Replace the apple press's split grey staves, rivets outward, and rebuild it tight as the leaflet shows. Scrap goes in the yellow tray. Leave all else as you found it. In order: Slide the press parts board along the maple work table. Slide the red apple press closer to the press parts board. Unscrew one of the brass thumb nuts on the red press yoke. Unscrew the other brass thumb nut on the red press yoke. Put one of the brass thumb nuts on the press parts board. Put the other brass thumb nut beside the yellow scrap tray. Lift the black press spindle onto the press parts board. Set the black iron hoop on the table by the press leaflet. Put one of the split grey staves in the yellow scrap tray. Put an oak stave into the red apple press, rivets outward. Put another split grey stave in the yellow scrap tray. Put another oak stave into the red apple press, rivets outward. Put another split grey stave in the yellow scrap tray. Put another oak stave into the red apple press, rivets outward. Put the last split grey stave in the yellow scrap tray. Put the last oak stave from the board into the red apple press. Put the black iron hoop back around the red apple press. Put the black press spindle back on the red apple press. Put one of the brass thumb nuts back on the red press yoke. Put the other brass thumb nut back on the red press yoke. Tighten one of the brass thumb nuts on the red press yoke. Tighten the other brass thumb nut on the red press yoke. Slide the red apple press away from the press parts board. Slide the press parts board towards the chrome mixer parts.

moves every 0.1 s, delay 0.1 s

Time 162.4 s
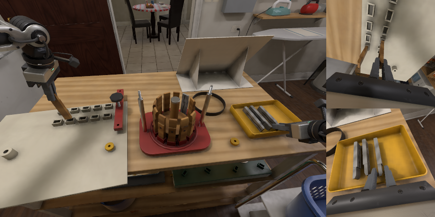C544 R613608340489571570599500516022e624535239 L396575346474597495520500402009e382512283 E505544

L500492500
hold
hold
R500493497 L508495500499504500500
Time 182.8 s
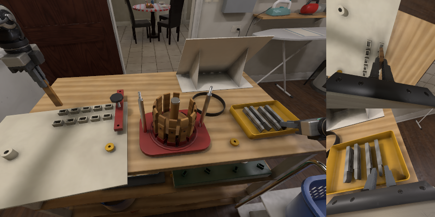C544 R622605341489571570599500515022e624534240 L385572360500600500483500599009e385520287 E505544

R500470485500499500500 L546486497500509499500
R494482494498494499500 L553485497500510500500
R484495503495488499500 L555484496500511500500e509488506
R470501510491479497500 L555484496500511499500e512488509
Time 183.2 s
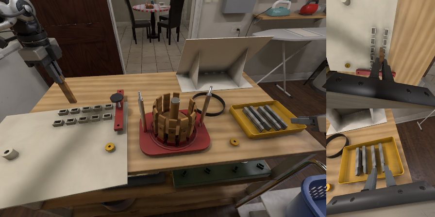C544 R620595337486573567598499521022e625530232 L405565358500600501497499600009e386518289 E505544

R459502513488470495500 L556484496499511499500
R454502514487466493500e491495549 L555484496499511500500
R453502514487465491500e486492554 L555484496500511500500
R454502514488464489500 L555485495500510499500
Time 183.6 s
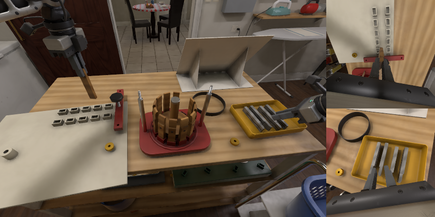C544 R602595342468585542579499562022e623531246 L429558357500600500514500599009e392512293 E505544

R455503513490464488503 L555486495500510499500
R456501515492465487500 L555485496500511500500
R458501515494465485500 L555486496500511500500
R459501516496465484500 L555486496500511499500
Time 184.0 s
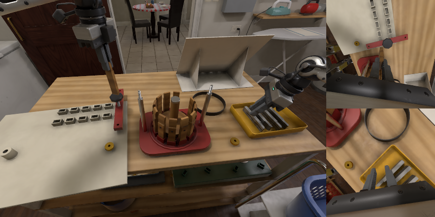C544 R582595349470595511534499594025e612528270 L454551354500600500530500595009e404508301 E505544

R459502517498465484503 L555486496500511499500e538488512
R460502517500466485500 L555487496501511500500
R464502516501468486500 L555489495501510500500
R473505513502476490500 L556492495500510500500
